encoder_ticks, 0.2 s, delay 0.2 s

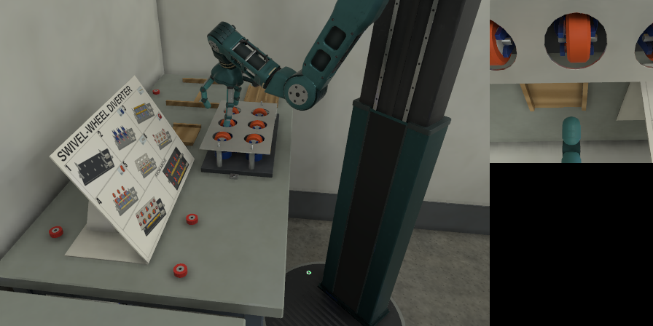R joints 71 18 99 -34 -105 -91, 184 -429 128, 20 -20 -96, 96 24 15, 120, tips 0 -88 149, 74 43 152, -27 16 151. Torso joints 811. Base. Camera 805 468 632, -53 -65 -55, -78 63 1
2854,2253,3177,1660,853,1010,120,0,-88,149,74,43,152,-27,16,151,811,0,0,2048

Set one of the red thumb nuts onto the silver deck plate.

2852,2252,3181,1660,850,1008,108,0,-71,153,71,41,152,-27,16,152,811,0,0,2048
